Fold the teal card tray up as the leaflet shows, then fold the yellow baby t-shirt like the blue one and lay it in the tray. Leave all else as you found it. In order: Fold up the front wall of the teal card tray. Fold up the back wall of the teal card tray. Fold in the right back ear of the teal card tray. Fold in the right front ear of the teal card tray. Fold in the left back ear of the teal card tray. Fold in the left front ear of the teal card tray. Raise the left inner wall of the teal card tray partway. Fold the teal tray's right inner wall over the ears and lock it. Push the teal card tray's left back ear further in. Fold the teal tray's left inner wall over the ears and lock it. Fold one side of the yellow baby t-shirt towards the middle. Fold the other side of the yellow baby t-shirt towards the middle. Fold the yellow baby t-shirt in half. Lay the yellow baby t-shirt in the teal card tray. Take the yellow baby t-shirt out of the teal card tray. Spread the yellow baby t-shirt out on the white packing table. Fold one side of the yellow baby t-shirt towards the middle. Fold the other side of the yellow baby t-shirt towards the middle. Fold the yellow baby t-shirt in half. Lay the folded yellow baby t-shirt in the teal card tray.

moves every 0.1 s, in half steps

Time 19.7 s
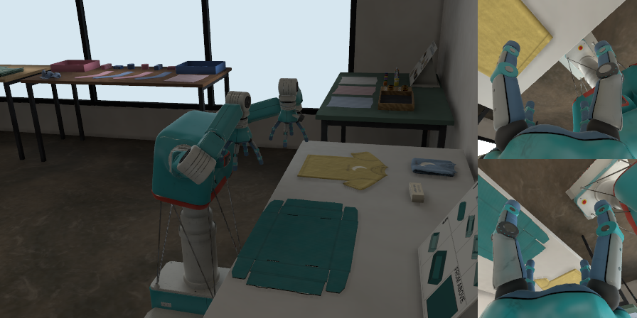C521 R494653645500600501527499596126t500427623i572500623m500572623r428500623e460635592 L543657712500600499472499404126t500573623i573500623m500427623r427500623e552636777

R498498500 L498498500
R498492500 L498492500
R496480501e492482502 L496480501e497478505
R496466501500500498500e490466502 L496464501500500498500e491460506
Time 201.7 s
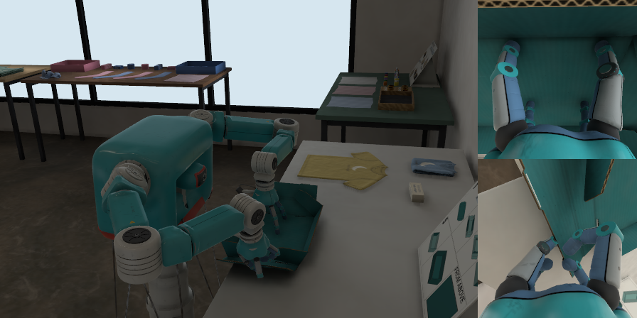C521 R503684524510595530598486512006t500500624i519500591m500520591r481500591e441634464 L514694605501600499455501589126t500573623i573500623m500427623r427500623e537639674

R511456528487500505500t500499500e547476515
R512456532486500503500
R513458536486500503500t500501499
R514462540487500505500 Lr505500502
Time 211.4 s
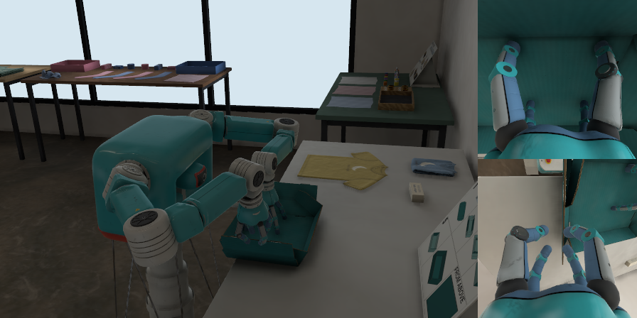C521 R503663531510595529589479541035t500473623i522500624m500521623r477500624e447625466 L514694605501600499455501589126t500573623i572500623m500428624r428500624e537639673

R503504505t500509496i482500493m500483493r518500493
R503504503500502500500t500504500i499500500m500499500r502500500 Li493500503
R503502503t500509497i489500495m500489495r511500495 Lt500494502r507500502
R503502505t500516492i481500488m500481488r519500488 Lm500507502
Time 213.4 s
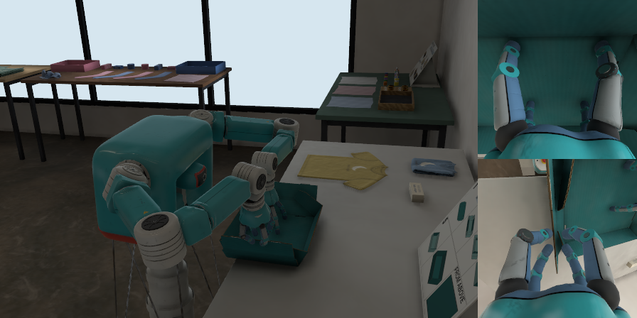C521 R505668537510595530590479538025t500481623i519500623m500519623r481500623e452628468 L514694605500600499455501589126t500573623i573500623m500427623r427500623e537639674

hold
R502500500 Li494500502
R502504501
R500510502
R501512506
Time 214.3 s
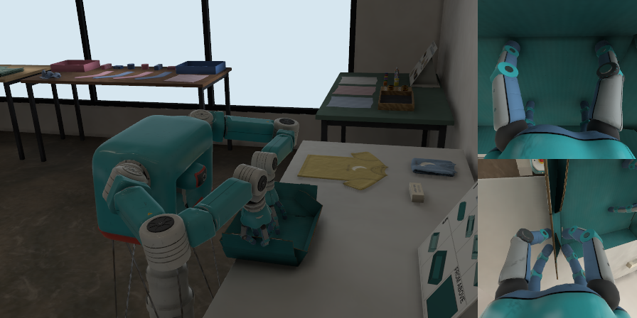C521 R506670539510595530590478537025t500481623i519500623m500519623r481500623e454630469 L514694605500600499455501589126t500573623i573500623m500427623r427500623e537639674

R507486521504500499500
R507488521504500499500
R510490522504500499500
R510494522504500499500
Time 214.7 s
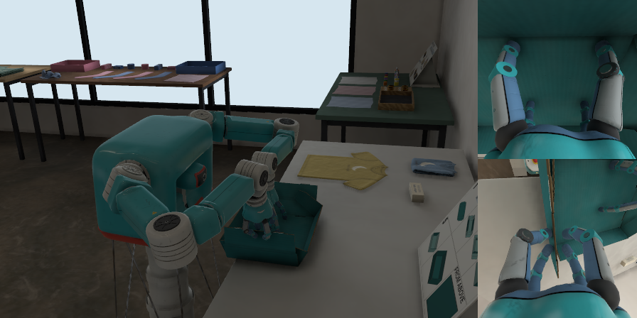C521 R508667545511594533590476537026t500480623i519500623m500519623r481500623e458630471 L514694605501600499455501589126t500573623i573500623m500427623r427500623e537639674

R508494523504500499500 Lr507500503
R508496523504500499500t500501499
R510498524504500499500 Lt500494502
R510498524504500499500
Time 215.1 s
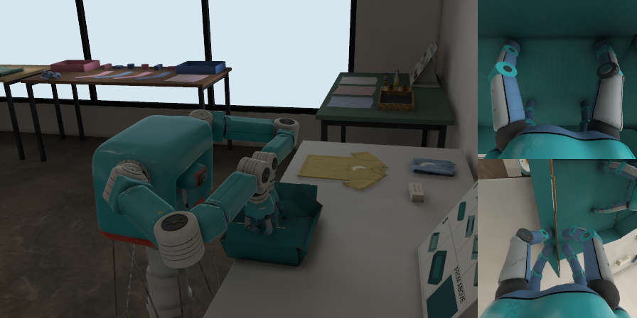C521 R509667550512593536590475536025t500480623i519500623m500519623r481500623e461631473 L514694605501600499455501589126t500573623i573500623m500427623r427500623e537639674

R510498524504500499500t500501500
R508500523506500499500 Li494500503
R508502523 Lt500494503
R507504519504500499500 Lt500493503
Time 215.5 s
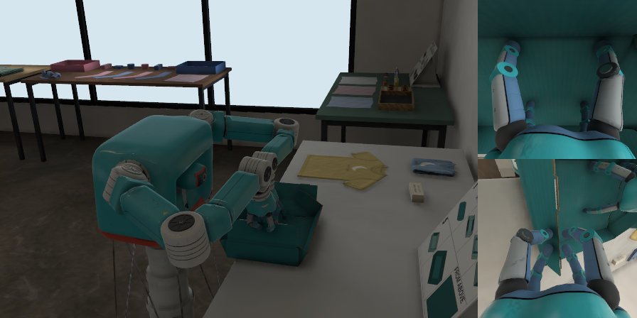C521 R511667555513591539590473535025t500481623i519500623m500519623r480500623e464633475 L514694605501600499455501589126t500573623i573500623m500427623r427500623e537639674

R505504513
Lm500506502
Rt500499500
R502500501r501500499 Lt500494502
hold
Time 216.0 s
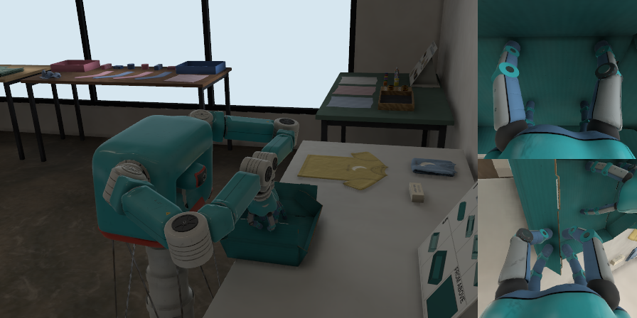C521 R512667557513591540589472535025t500480623i519500623m500519623r481500623e465633476 L514694605500600499455501589126t500573623i573500623m500427623r427500623e537639674

hold
R502502500496500501500t500501500
R502506500492500502500
R502510501486500503500
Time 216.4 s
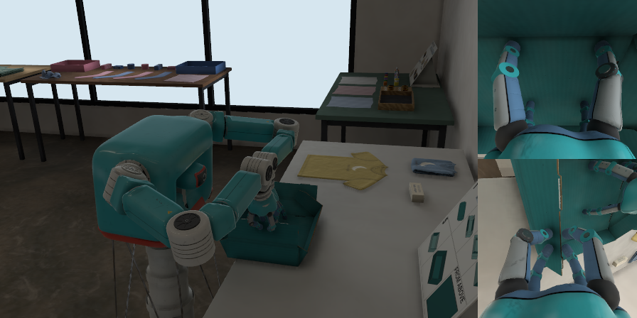C521 R511668556512592536590474536025t500481623i519500623m500519623r481500623e467633477 L514694605500600499455501589126t500573623i573500623m500427623r427500623e537639674

R502510501483500506500
R502510501481500507500r500500501
R502510501479500507500e529480526 Lt500495502
R503510505479500505500t500499501 Li494500502r507500502
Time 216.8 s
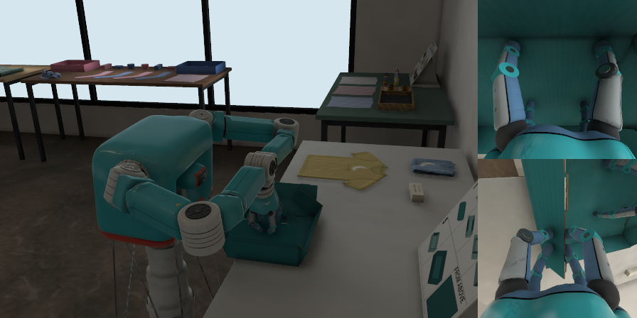C521 R512671557507597522591484539025t500481623i519500623m500519623r481500623e472630481 L514694605500600499455501589126t500573623i573500623m500427623r427500623e537639674

R504508507481500505500
R504508507481500507500r499500500
R504508509481500507500
R504510509481500507500
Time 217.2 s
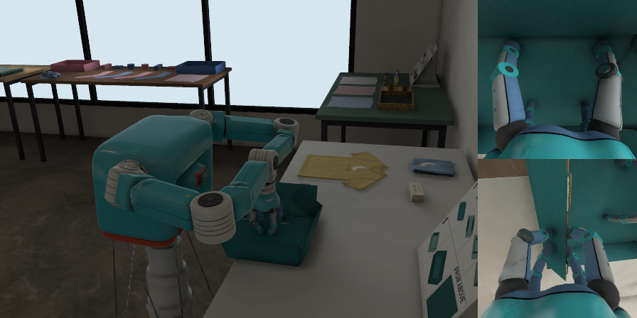C521 R512672558503600508591494541025t500481624i519500623m500519623r481500623e478627488 L514694605500600499455501589126t500573623i573500623m500427623r427500623e537639674

R504510507481500507500
R504510507481500505500
R504510509481500505500
R504510507484500504500
